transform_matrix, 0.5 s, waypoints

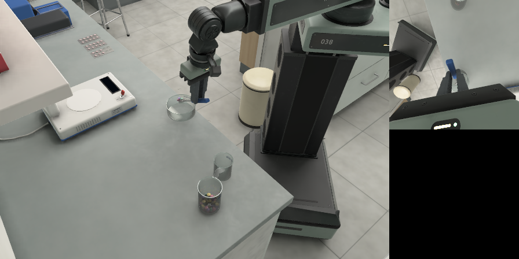R 354 -450 134, -9 -9 -99, 72 -70 0, 15. Camera 1092 -348 767, -68 -11 -72, -14 99 -1
matrix: 0.693 0.715 -0.089 0.354 0.710 -0.699 -0.089 -0.450 -0.126 -0.002 -0.992 0.134; gripper: 0.015

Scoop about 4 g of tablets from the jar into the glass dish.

matrix: 0.694 0.717 0.069 0.341 0.713 -0.697 0.068 -0.463 0.097 0.002 -0.995 0.133; gripper: 0.000
